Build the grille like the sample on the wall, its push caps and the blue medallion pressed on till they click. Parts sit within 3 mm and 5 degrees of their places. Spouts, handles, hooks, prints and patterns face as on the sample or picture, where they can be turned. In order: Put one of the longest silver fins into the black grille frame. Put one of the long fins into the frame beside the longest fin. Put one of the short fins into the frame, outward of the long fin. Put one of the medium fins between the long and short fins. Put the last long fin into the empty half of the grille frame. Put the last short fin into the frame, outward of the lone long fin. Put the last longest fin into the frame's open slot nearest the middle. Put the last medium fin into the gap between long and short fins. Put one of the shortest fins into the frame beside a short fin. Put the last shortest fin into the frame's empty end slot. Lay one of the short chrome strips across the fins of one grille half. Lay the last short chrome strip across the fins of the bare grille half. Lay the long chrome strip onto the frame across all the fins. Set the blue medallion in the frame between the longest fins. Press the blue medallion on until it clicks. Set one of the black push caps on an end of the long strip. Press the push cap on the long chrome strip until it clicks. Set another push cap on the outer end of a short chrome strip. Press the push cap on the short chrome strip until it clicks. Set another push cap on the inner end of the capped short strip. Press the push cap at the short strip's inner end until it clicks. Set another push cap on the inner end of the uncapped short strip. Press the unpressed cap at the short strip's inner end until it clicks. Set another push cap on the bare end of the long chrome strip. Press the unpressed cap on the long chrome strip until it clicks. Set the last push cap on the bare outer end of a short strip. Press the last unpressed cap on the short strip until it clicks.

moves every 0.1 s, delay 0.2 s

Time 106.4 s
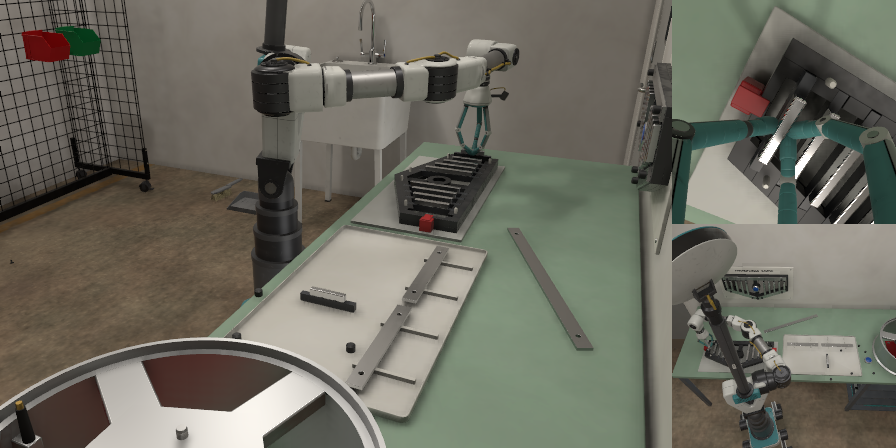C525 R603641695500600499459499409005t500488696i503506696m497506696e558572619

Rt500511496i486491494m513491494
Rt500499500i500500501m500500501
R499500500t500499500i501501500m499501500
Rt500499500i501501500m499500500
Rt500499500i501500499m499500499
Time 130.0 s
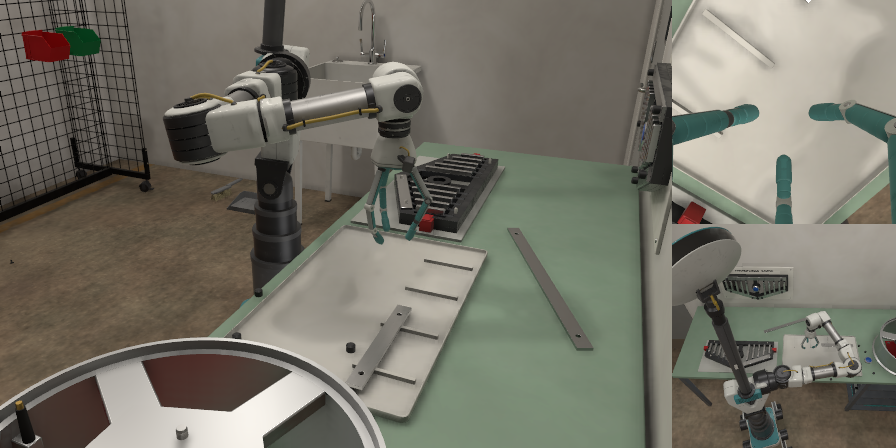C525 R526629517501600501404501529053t500467700i529516700m471517699e438571507

R484500409499506500500e494502502
R484505410499506500500e503501499
R485513414499506501500e507500498
R488525429499506501500e510500497
R490535447498505501500e510500497
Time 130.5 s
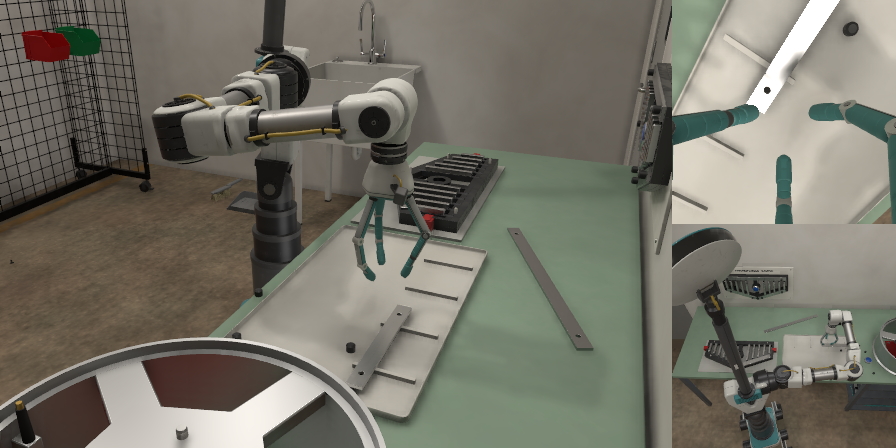C525 R522630485501600501407500536053t500467700i529516700m471517699e435571507

R494536468e507501498
R496531484498502500500e503503499
R498519494e503501499
R499509499e503500499
Re503499499
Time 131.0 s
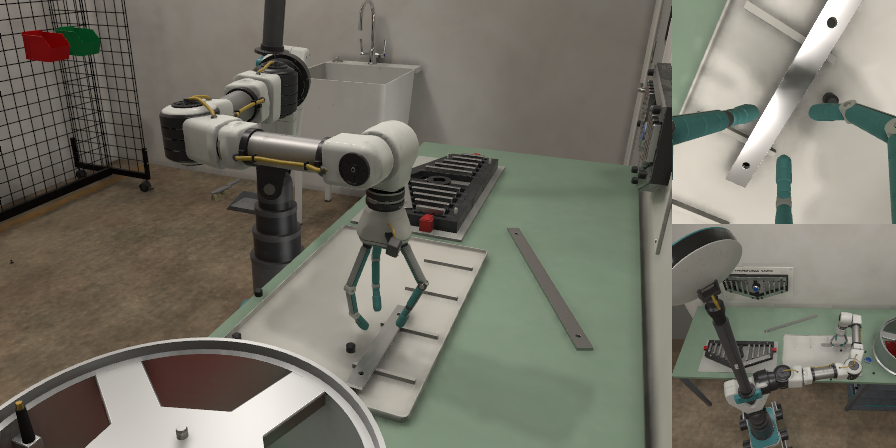C525 R519643467500600500409500541053t500467700i529516700m471517699e438572507

hold
hold
hold
R499504502
R499509502
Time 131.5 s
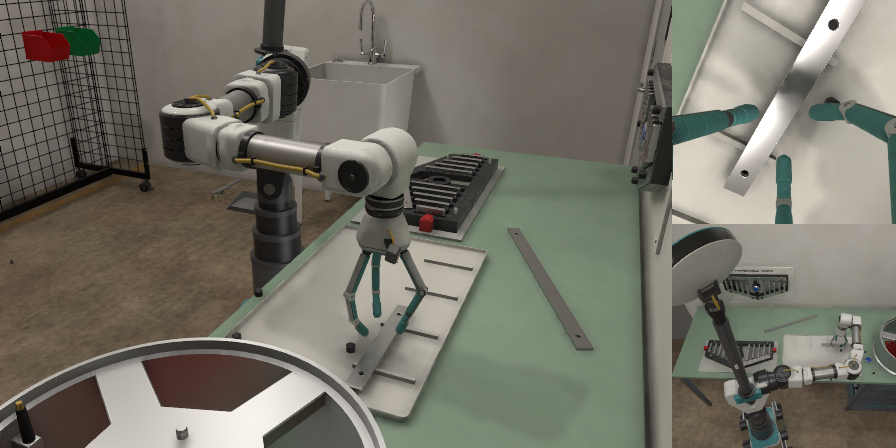C525 R519644467500600500409500541053t500467700i529516700m471517699e438571507

R498514502
R498515502
R499514501
R499511501t500503500i497498500m502499500
Rt500508500i492496500m507496500
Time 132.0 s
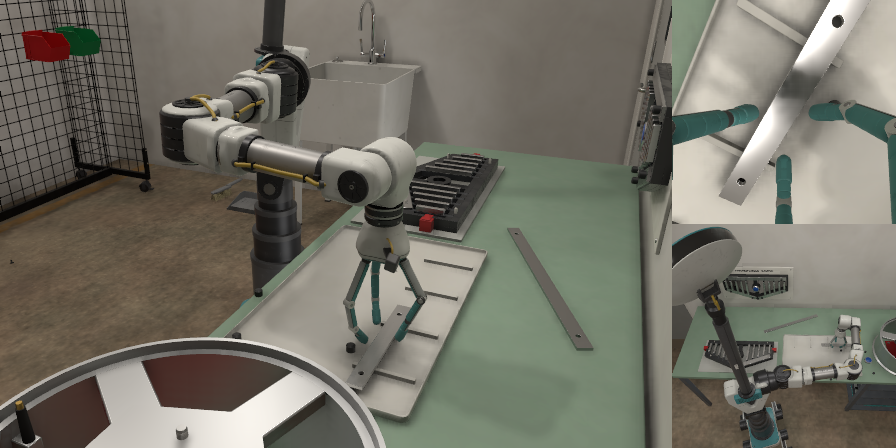C525 R518649467500600500409500541053t500467700i529516700m471517699e437571507

Rt500512500i489494500m510494500
R499500502t500512500i489494500m510494500
Rt500500499i499499500m509495500
Rt500504498i496496498m503497498
Rt500510497i491492496m506494497
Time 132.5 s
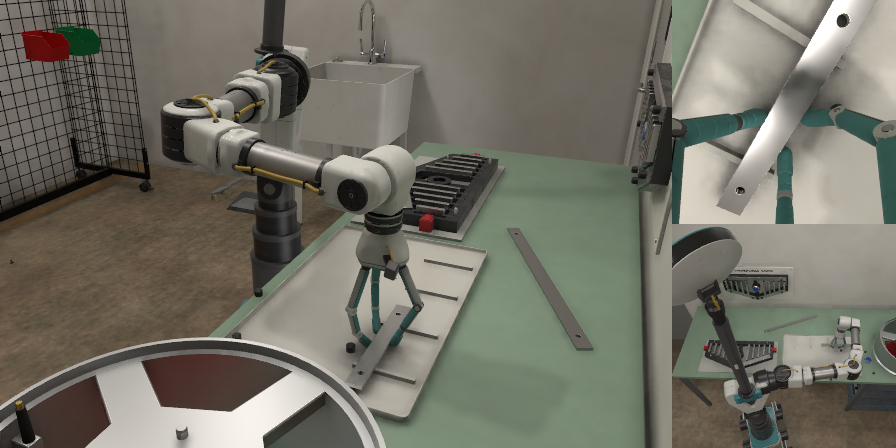C525 R519651467500600500409500541035t500476700i519513700m480513700e438571507

Rt500515496i487490495m507492496
R499497501i489490496m508491497
R499489501i493490496
R500477502t500512497i495489497m507491497
R501458507m506491497e500502500
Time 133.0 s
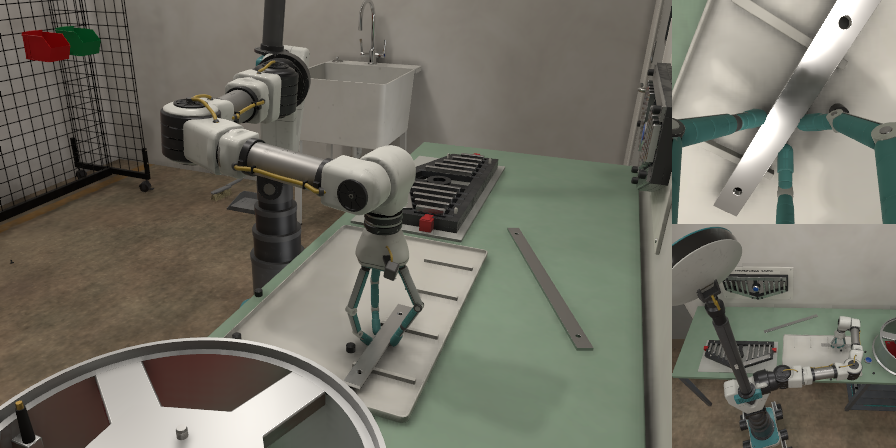C525 R518651467500600500409500541030t500476699i515512698m483511698e437571507

R503444516500501500500
R508443537500503500500i495489497m505491497
R512452558500504500500i490492496m509493497
R517468576500504500500
R519481585500504500500e503501499
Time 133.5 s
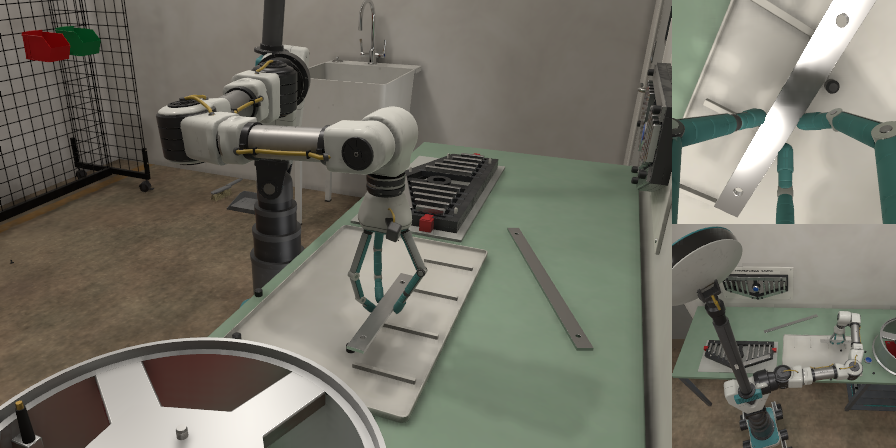C525 R521634475500600500410501543029t500475699i515511698m484511698e437571507

R520491590500504500500i493491497m506493498e507502498
R520496591500504500500e514502496
R521498592501504500500i495491498m505492498e521503494
R521498592501504499500
R520498592501505499500i496490497m504492497
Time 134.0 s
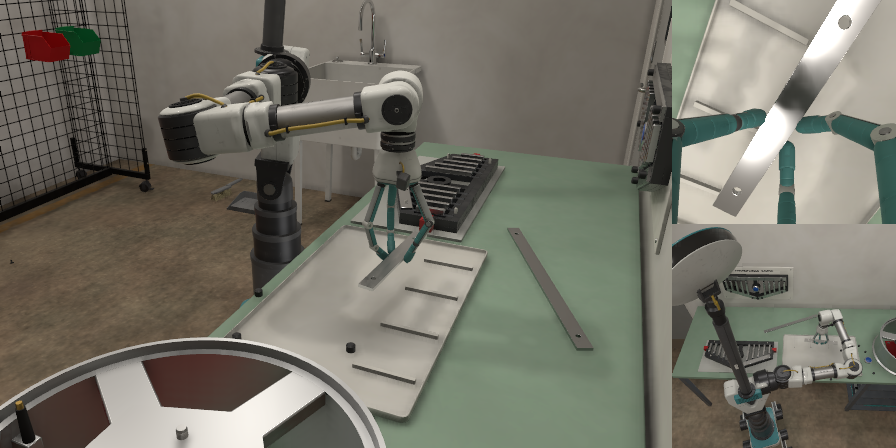C525 R528629508501600498412501547027t500475699i512512698m486511698e440571506

R520499592
R520499592501505500500
R520499592501504500500
R520499592501505500500
R520499592500505499500
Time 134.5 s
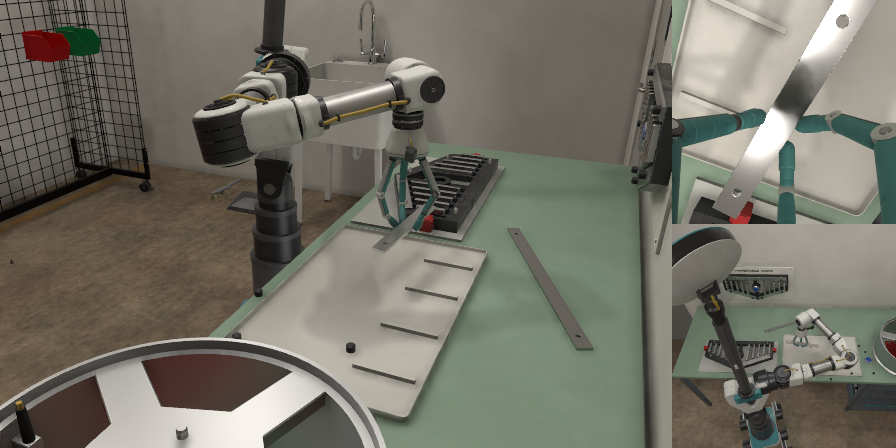C525 R536629543501600499415502552026t500475699i513511697m487511697e459571503

R520499592500505499500i496489497m503491498e586499510
R520499592500504500500e591497517
R520498592501504500500
R520498592501504500500
R520498592501505499500
